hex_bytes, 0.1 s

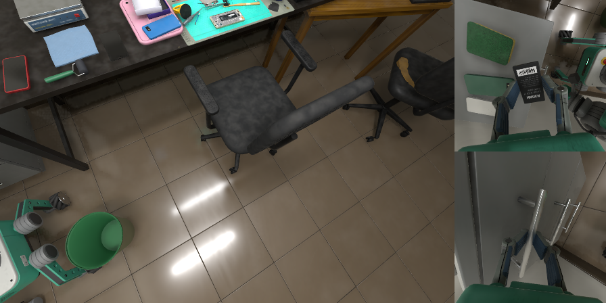R -1249 871 134, -31 77 56, 38 64 -67, 7. L -1213 679 237, 0 100 0, 81 0 -59, 41. Base. Camera 895, 9 94 31, 100 -10 0

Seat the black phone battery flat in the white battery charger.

8087FB8078007FB7E9B3E800800800800800800BF0800800800
